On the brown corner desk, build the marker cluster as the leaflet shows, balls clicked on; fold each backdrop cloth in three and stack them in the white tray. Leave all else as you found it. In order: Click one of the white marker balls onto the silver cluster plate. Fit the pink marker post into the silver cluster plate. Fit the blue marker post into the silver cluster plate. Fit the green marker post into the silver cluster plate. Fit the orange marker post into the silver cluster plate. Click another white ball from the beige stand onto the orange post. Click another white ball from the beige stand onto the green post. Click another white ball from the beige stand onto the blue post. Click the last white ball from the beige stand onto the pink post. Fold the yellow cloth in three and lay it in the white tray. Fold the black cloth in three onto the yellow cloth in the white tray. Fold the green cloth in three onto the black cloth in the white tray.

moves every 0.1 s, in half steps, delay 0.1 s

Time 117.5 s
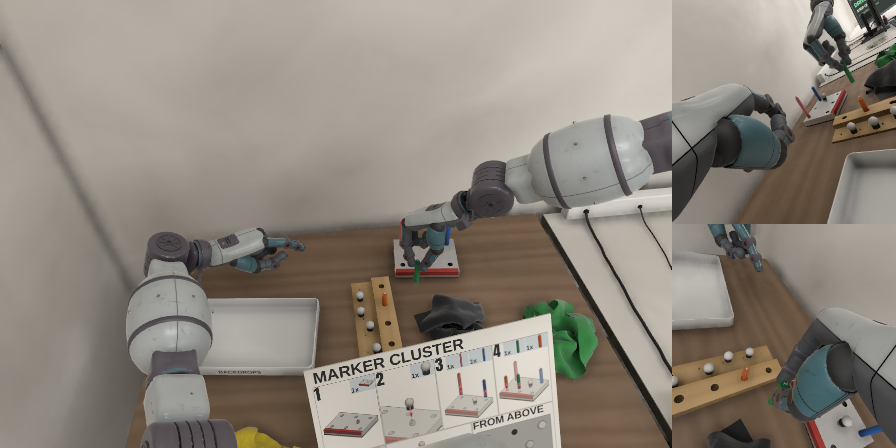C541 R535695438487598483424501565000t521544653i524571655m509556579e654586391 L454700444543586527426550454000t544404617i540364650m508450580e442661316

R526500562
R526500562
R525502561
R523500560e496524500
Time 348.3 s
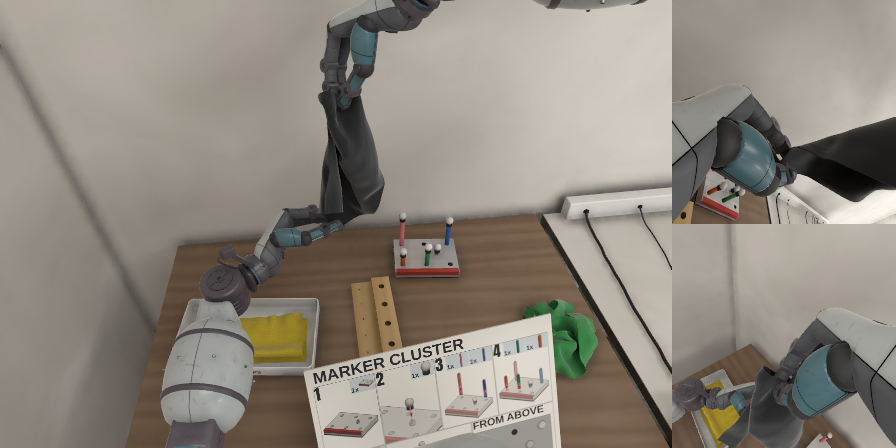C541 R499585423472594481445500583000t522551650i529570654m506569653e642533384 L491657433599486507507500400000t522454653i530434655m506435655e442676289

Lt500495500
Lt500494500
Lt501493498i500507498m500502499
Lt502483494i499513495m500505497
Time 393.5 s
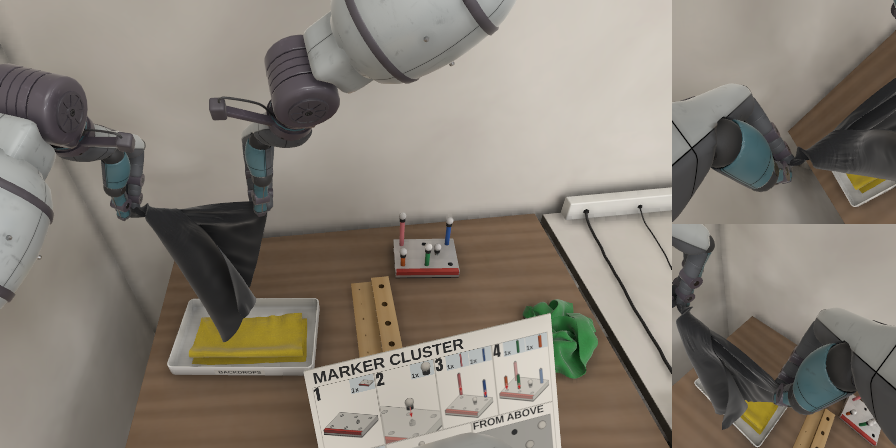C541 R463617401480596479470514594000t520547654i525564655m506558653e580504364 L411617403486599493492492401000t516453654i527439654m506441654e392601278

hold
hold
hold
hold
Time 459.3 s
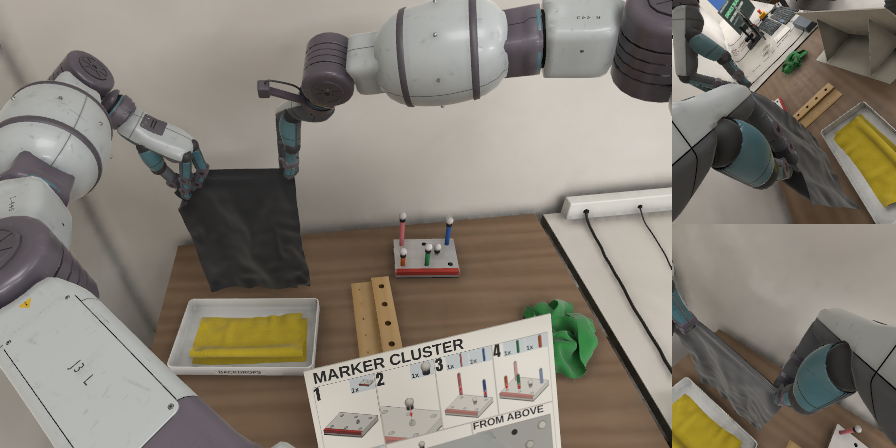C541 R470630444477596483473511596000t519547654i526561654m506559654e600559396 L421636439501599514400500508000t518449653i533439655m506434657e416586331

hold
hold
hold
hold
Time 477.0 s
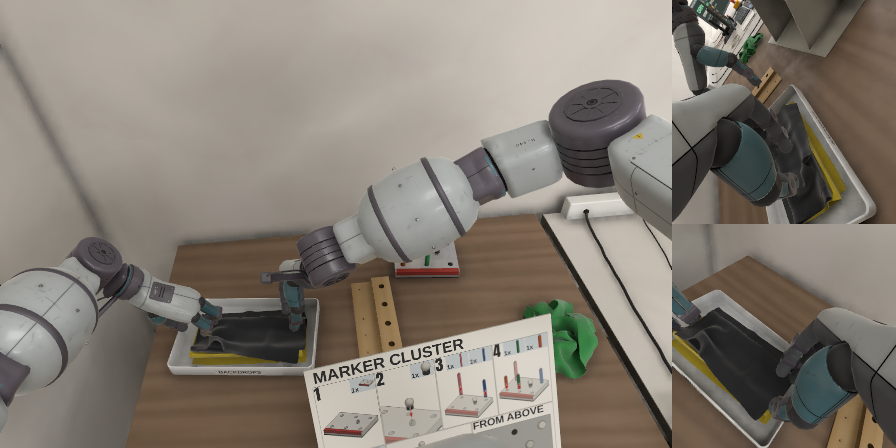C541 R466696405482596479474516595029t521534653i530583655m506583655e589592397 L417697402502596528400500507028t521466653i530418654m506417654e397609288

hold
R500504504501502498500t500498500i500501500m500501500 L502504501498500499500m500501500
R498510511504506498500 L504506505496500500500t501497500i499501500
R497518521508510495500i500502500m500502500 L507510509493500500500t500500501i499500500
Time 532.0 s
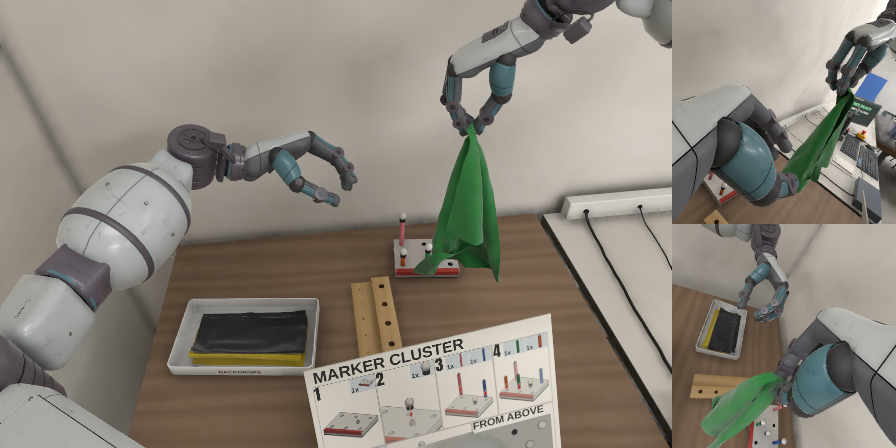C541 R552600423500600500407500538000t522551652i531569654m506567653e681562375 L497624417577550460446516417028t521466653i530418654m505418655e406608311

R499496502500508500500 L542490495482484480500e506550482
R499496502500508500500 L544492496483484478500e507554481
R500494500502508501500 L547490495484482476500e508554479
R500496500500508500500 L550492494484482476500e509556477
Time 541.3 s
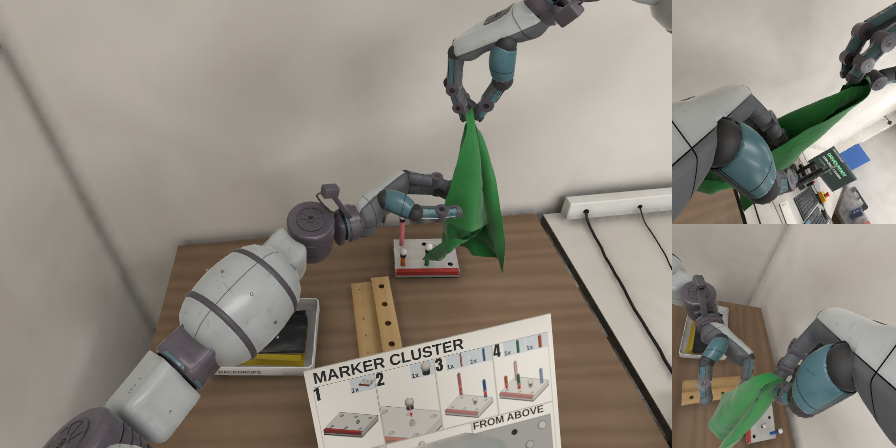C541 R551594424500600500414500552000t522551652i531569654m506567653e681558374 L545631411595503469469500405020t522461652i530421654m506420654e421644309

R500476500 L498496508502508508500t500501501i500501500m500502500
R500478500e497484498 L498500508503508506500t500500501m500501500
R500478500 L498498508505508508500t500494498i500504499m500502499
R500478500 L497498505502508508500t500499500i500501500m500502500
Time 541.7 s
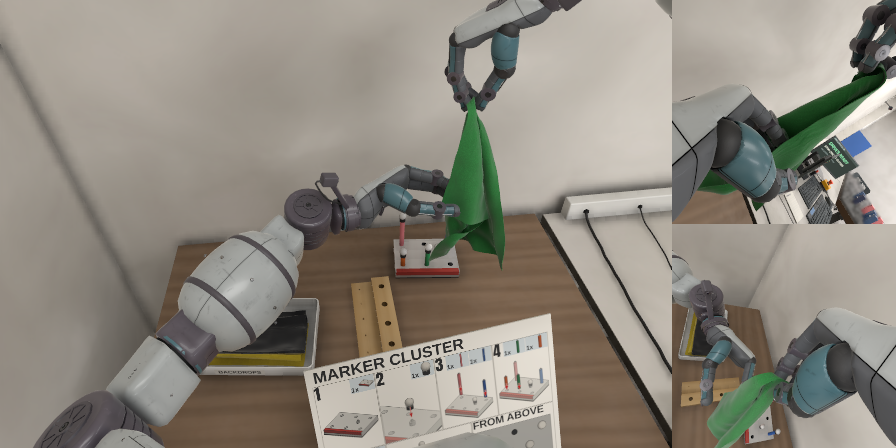C541 R552589424500600500414500552000t522551652i531569654m506567653e680556374 L545631412592509463463500407019t522461653i530422654m506422654e421641312

R500480500 L497496505501506505500t500500501i500499500m500500501
R500486500 L498498503502504504500t500495499i500502500m500501500
Lt500501501i500500501m500501500
Lt500496499i500501500m500502499
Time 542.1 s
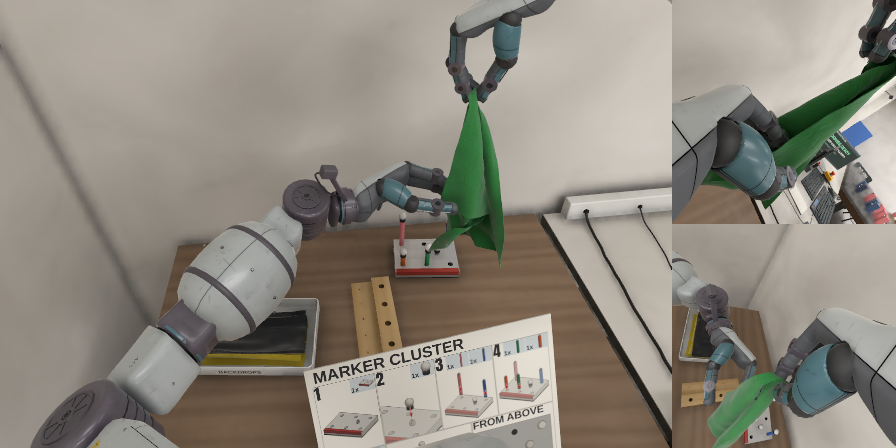C541 R552586424500600500414500552000t522551652i531569654m506567653e680554374 L544631413590513460459500409012t522456652i530424654m506424654e422639315

Lt500504501i500499501m500500501
hold
hold
hold
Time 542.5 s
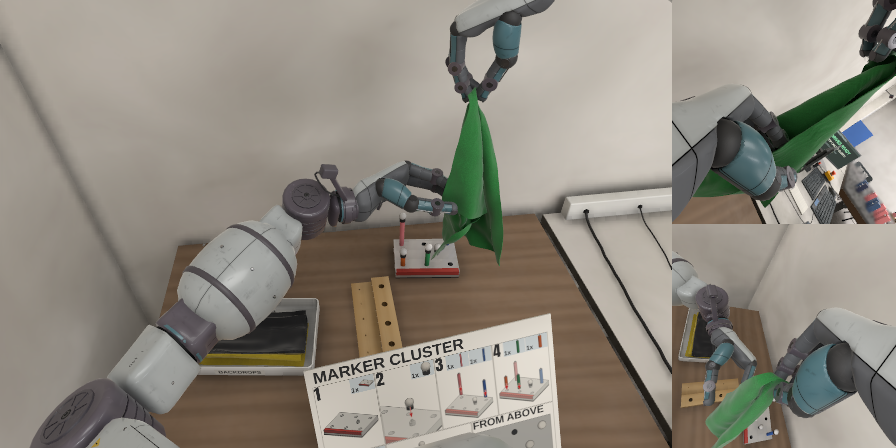C541 R552585424500600500414500552000t522551652i531569654m506567653e680554374 L544631413590514460459500409014t522458653i530423655m506424655e422639315

hold
hold
hold
hold
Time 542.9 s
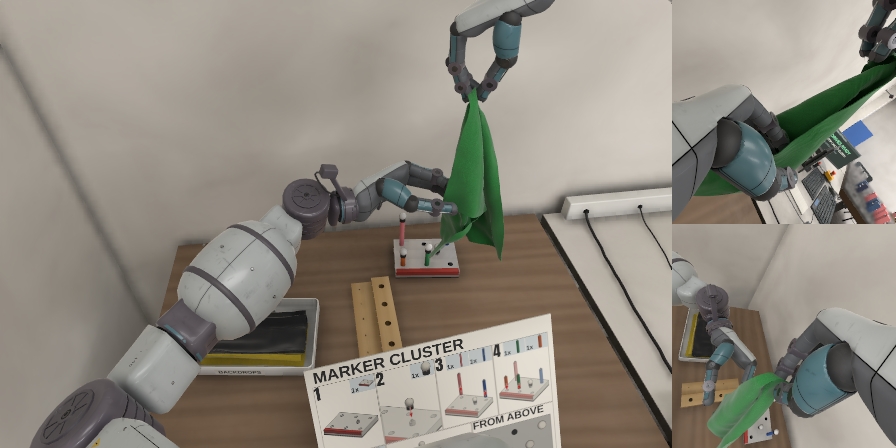C541 R552586424500600500414500552000t522551652i531569654m506567653e680554374 L544631413590514460459500409015t522460653i530423655m506424655e422639315

hold
hold
hold
hold
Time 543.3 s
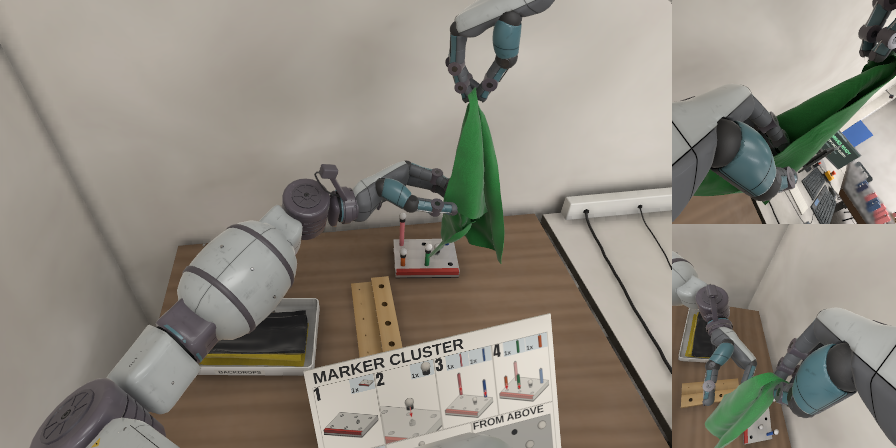C541 R552586424500600500414500552000t522551652i531569654m506567653e680554374 L544631413590514460459500409015t522460653i530423655m506424655e422639315

hold
hold
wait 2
L502502501i500501499m500501499
L502504504t500496499i500504499m500502499
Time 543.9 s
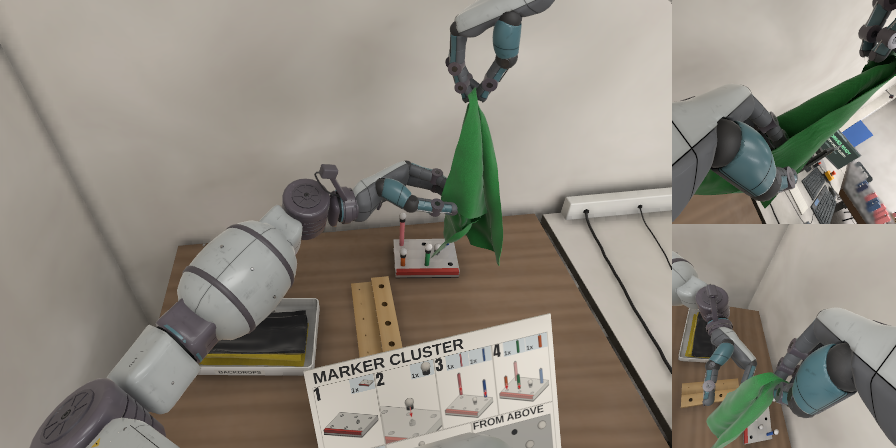C541 R552586424500600500414500552000t522551652i531569654m506567653e680554374 L544631413590514460459500409015t522460653i530424655m506424655e422639315

L501504505t500499500i500502500m500502500
L500504504t500496500i500503500m500504500
Li500503500m500504500
L500502500t500497500i500504500m500505500
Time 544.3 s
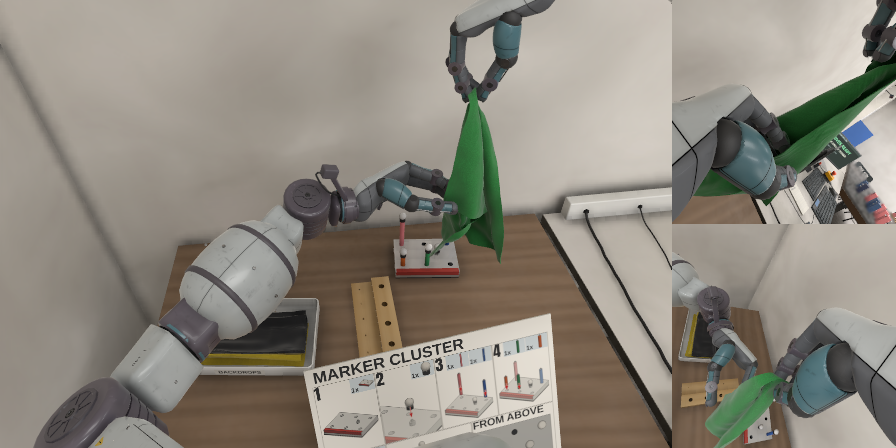C541 R552586424500600500414500552000t522551652i531569654m506567653e680554374 L544632414590514460459500409009t522457653i530427654m506427654e423639316

Lt500497500i500504500m500505500
Lt500497500i500504500m500505500
Lt499497500i500504500m500505500
Lt499497500i500504500m500505500
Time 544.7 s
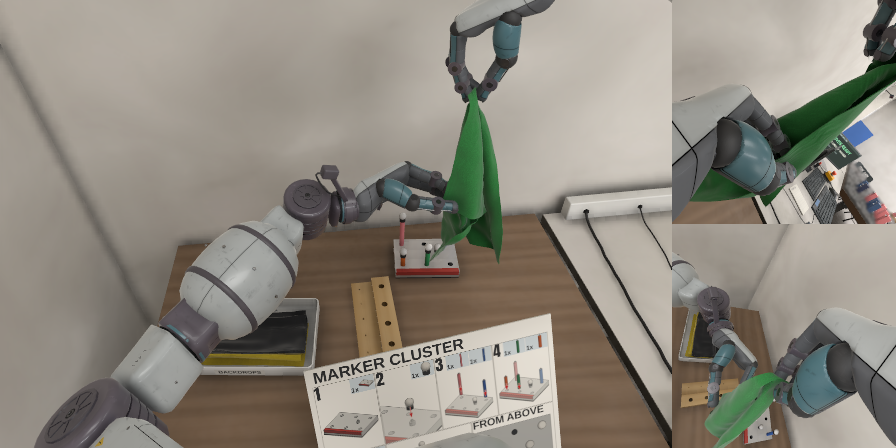C541 R552585424500600500414500552000t522551652i531569654m506567653e680554374 L544632413590514460459500409000t522453653i530432654m506433654e423640316

Lt500497500i500505500m500505500
Lt500496500i500505500m500504500
Lt500495500i500506499
Lt500493500
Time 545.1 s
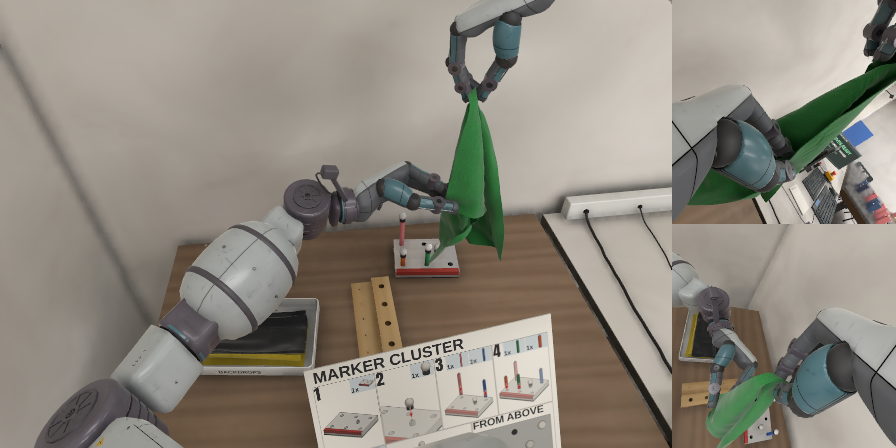C541 R552586424500600500414500552000t522551652i531569654m506567653e680554374 L544632413590514460459500409000t521453654i530435656m505439655e423640316

Lt501491497i499508497m501503498
Lt502482494i499514495m501506497
Lt503474489i498520492m501508495
Lt503473489i499520492m501508496
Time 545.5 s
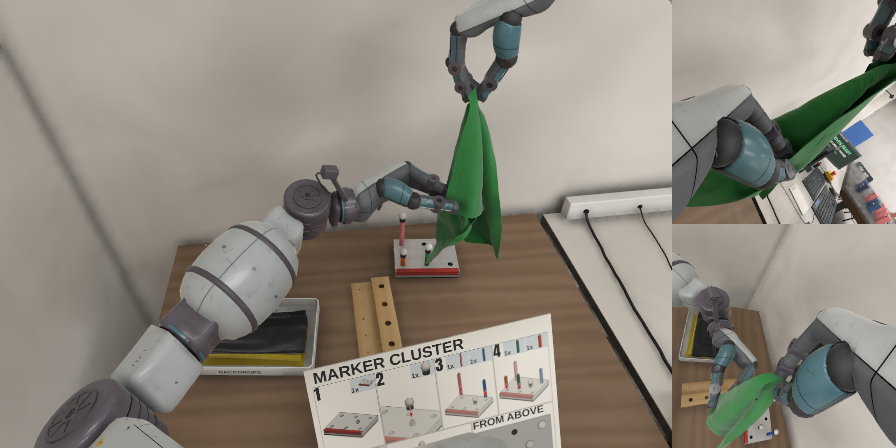C541 R552586424500600500414500552000t522551652i531569654m506567653e680554374 L544632413590514460459500409000t521452654i530436655m506440654e423640316

hold
hold
Li492515494
hold
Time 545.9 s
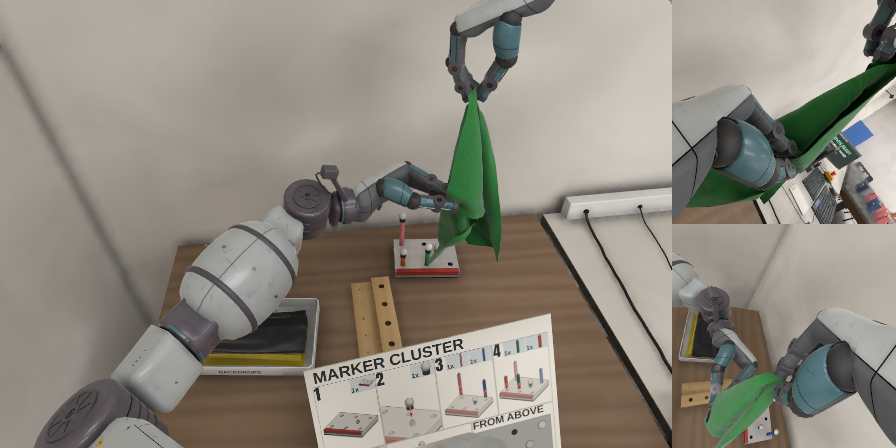C541 R552586424500600500414500552000t522551652i531569654m506567653e680554374 L544632413590514460459500409000t522451654i538440654m507441654e423640316

hold
Li496516493
hold
hold
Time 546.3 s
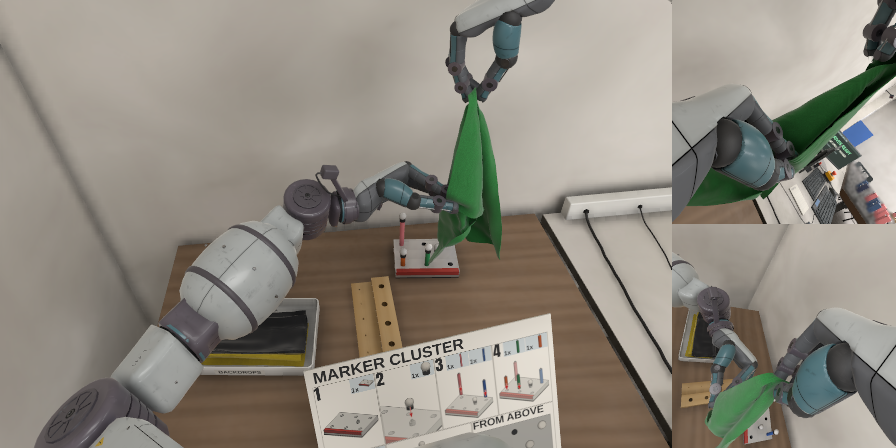C541 R552586424500600500414500552000t522551652i531569654m506567653e680554374 L544632413590514460459500409000t520451654i535440654m507441654e423640316

Li492513494
hold
Li494515493
Li500519492
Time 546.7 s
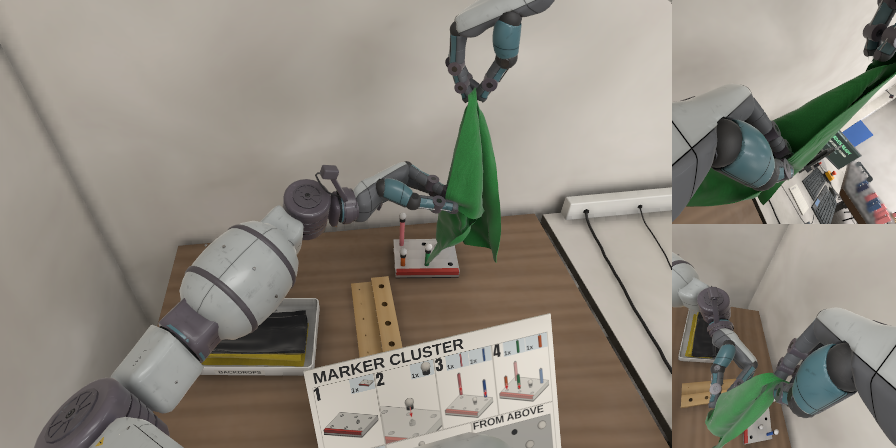C541 R552586424500600500414500552000t522551652i531569654m506567653e680554374 L544632414590514460459500409000t518451653i528437655m507440654e423640316

hold
Li500519492m500508496
hold
hold
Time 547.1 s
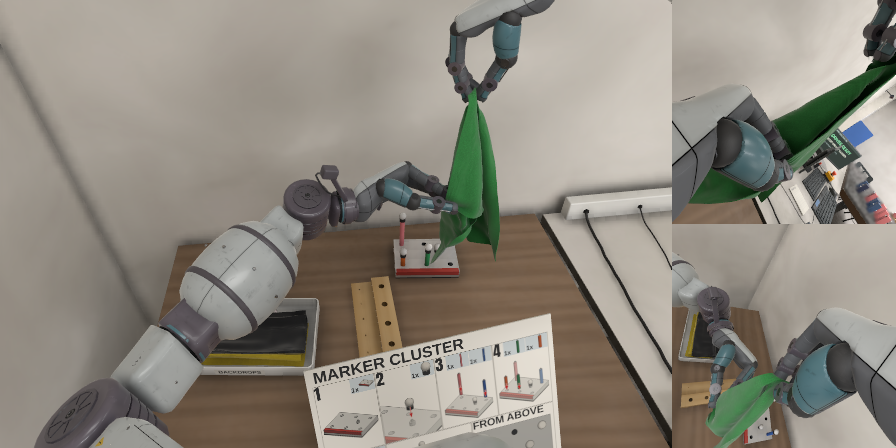C541 R552586424500600500414500552000t522551652i531569654m506567653e680554374 L544632414590514460459500409000t518451653i528437655m506440654e423640316

hold
hold
hold
hold
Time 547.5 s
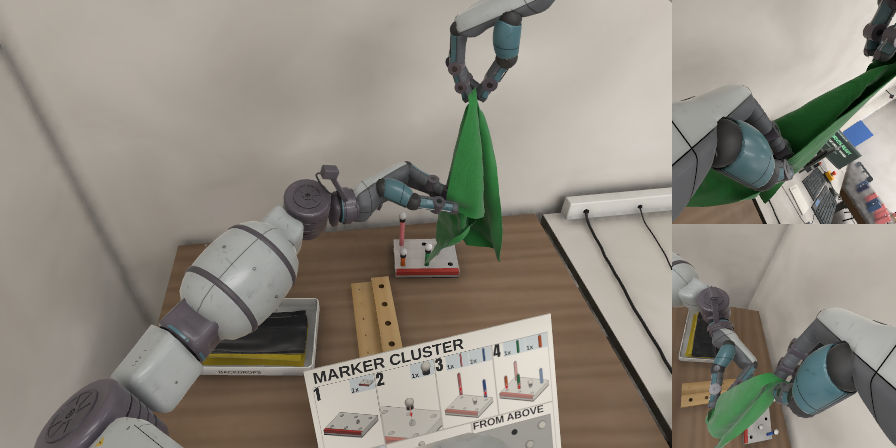C541 R552585424500600500414500552000t522551652i531569654m506567653e680554374 L544632413590514460459500409000t519451653i529437655m506440654e423640316

hold
hold
hold
hold
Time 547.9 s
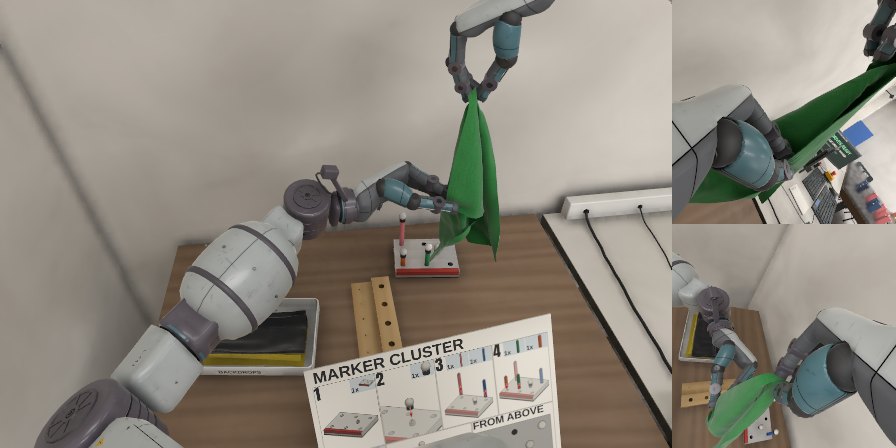C541 R552586424500600500414500552000t522551652i531569654m506567653e680554374 L544632413590514460459500409000t519451653i529437655m506440654e423640316

hold
hold
hold
hold
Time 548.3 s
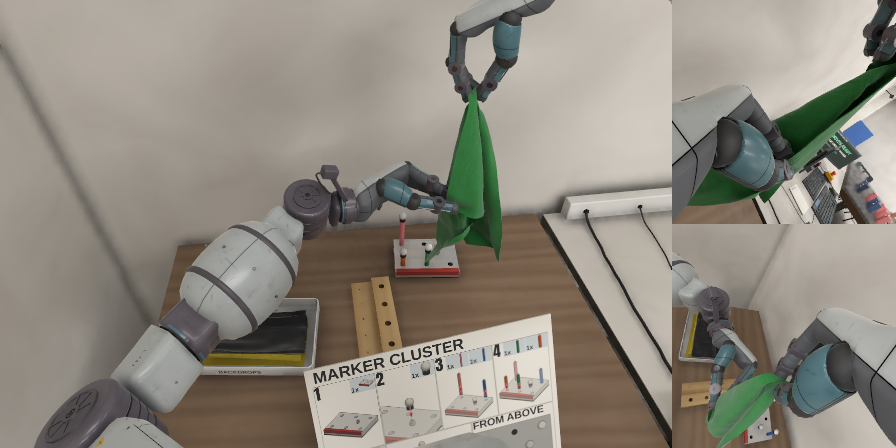C541 R552586424500600500414500552000t522551652i531569654m506567653e680554374 L544632413590514460459500409000t519451653i529437655m506440654e423640316

R497500501500504500500 L490498497501498503500e488484497
R497502501500506500500 L481498493501498505500
R494502499500508500500 L472496493502496508500
R493504500499508502500 L469498489502496508500
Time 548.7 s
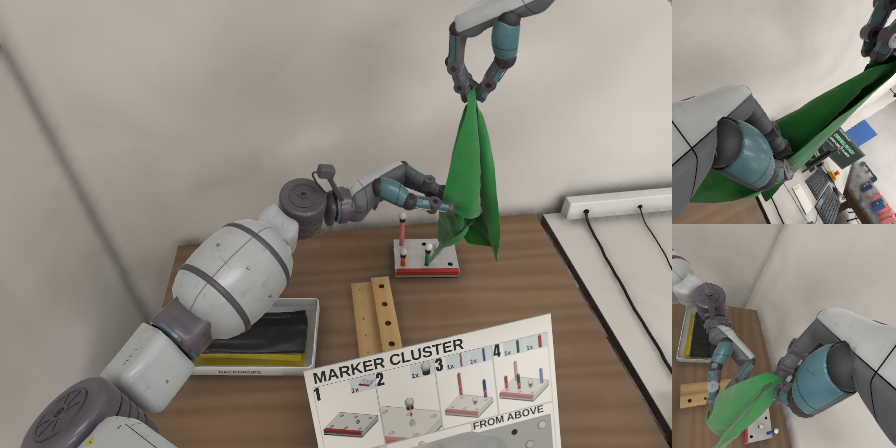C541 R551586424500600500415500553000t522551652i531569654m506567653e679554374 L542632413591516460460500408000t519451653i529437655m506440654e420637315

R491504499499508502500 L466494491504494509500
R490506501499508502500 L464496490504494509500
R488506500500508500500 L458496492504494509500
R486508501499510502500 L457494491504494509500
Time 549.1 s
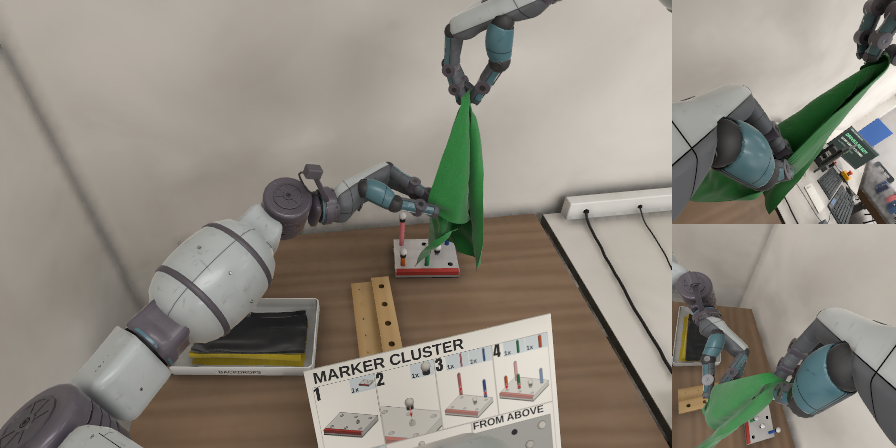C541 R549587424499600499419500559000t522551652i531569654m506567653e678553374 L535632411591523465464500407000t519451653i529437655m506440654e415633310

R482508499499510502500 L451492492503494511500
R481510501499510502500 L448494493503494511500e469464470
R478510501497512501500 L446492494503494511500e470462468
R476512502497512501500 L445492495505492512500e471466467
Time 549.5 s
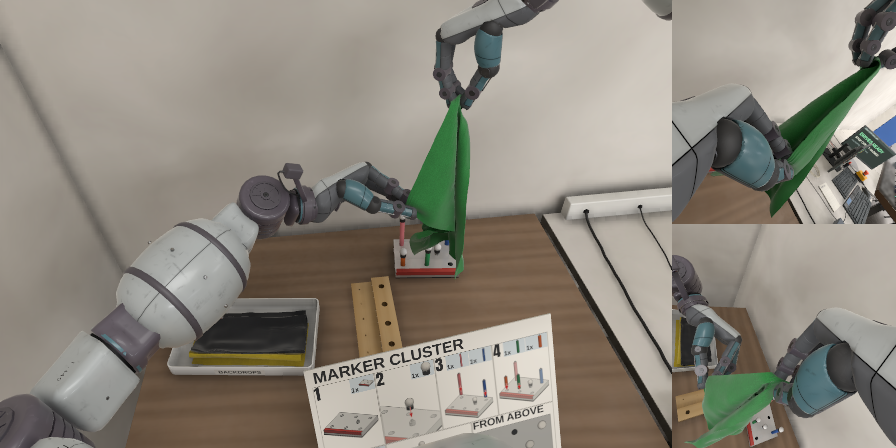C541 R546589424497600498424499565000t522551652i531569654m506567653e676553376 L525631410590530470469499405000t519451653i529437655m506440654e409627304

R474514501499512502500 L442492496505492512500e471468467
R474516501499512502500 L440494495505492512500
R471512502499514502500e478488510 L439488497505492515500
R468512502499514502500 L436486499503494518500
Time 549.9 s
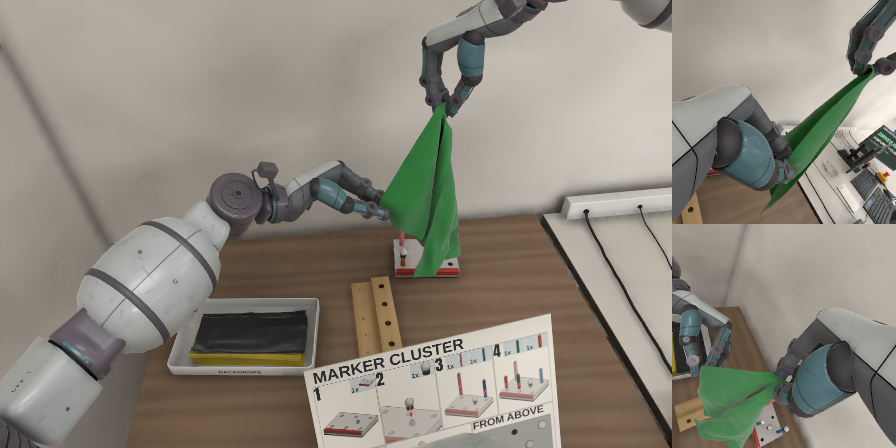C541 R540592425496600496430500571000t522551652i531569654m506567653e672552378 L512630409589539476474500403000t519451653i529437655m506440654e403620297

R461518503498516503500 L427486501504494521500
R458522505498516503500 L420490506503494523500
R452524507498516503500 L414486512505494524500e481454477
R447526508500516504500 L409484516505494524500
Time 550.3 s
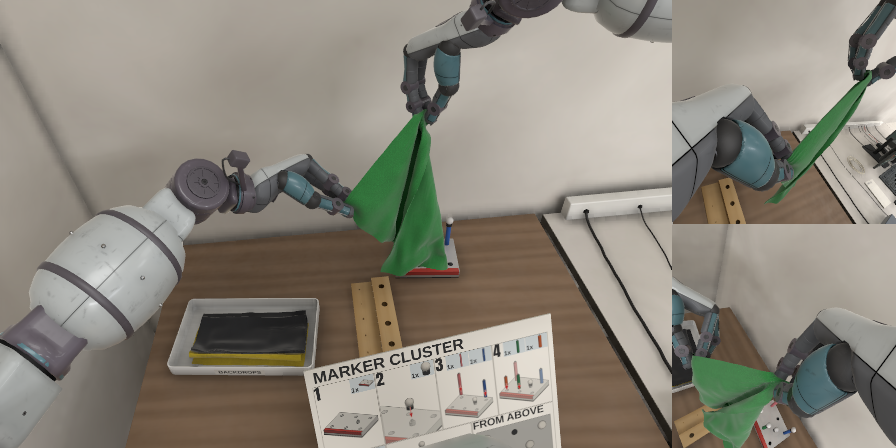C541 R533595425494600495437500578000t522551652i531569654m506567653e665551382 L499628410584550481479500402000t519451653i529437655m506440654e398612291

R442528508500518504500 L407482517504494525500
R440530507498518503500e442496524 L405484519504492525500
R438526507498516503500e438492522 L409482521504492525500
R437528509500516504500 L411484522505494524500
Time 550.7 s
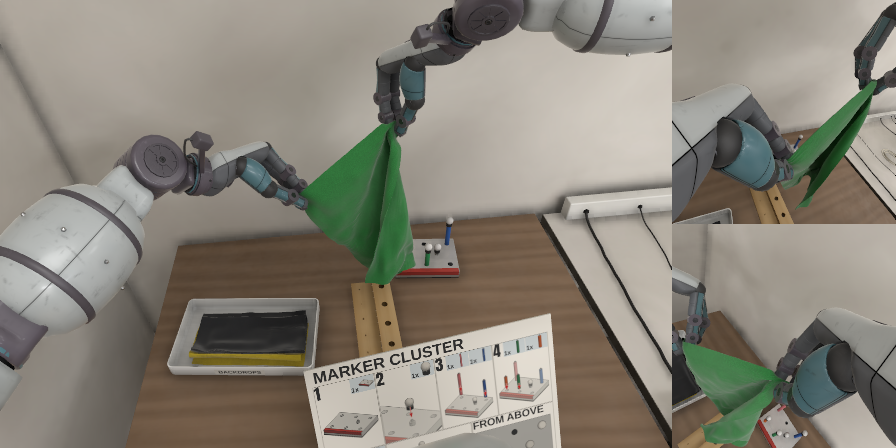C541 R520601427491599494448500586000t522551651i531569654m506567653e655550386 L477625414574566488484499401000t519451653i529437655m506440654e395605288

R438528510501518503500 L417486523505494524500
R441528509498518503500 L424492523504494525500
R442524508500514504500 L430492521503494523500e498474503
R445524507501512503500 L432494521503496523500
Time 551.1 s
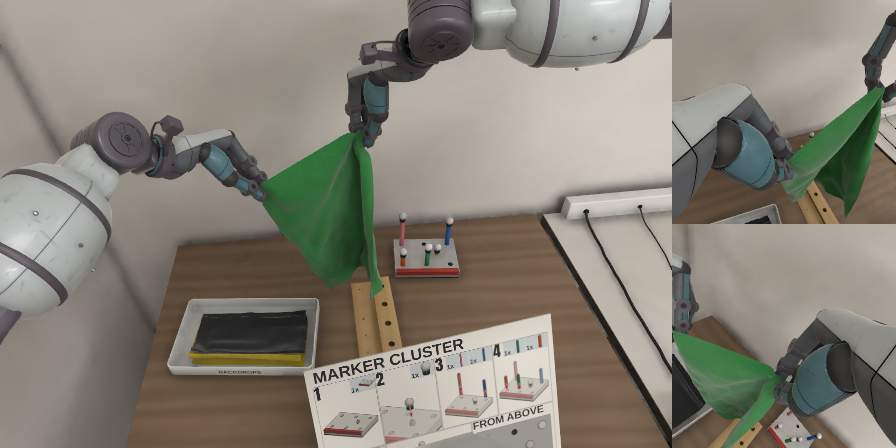C541 R507607429488599494459501591000t522551651i531569654m506567653e641551391 L460623419562578493489500401000t519451653i529437655m506440654e395600287

R446524505501510503500 L436494518502498520500
R446524505501510503500e446508512 L439498520501498519500
R447522508501510503500e446502510 L440498523501496519500
R447520508501508503500e447504508 L443496522502496517500
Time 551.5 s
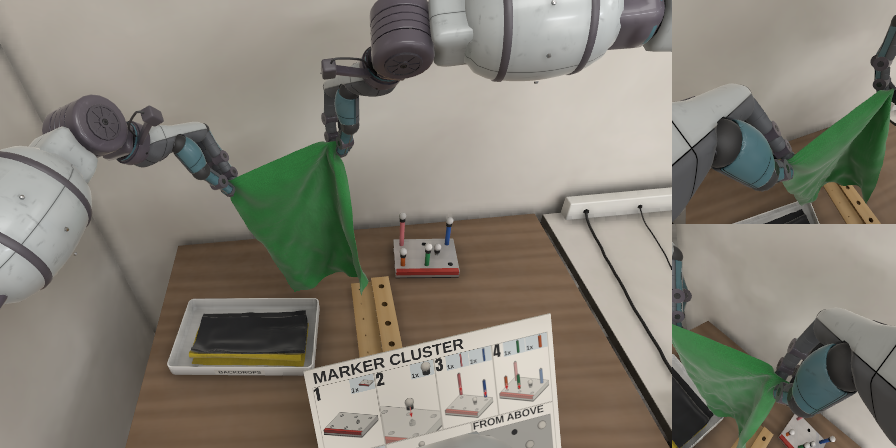C541 R497611430486599494465500594000t522551651i531569654m506567653e630552394 L448623423553585494490500400000t519451653i529437655m506440654e395596289

R449520507501508503500e449508507 L444496520503498518500
R450520506501508503500e450510506 L445498519502498517500
R453520505501510503500e450510506 L449500519502498517500
R454518508501508503500e451510504 L451498520502496517500
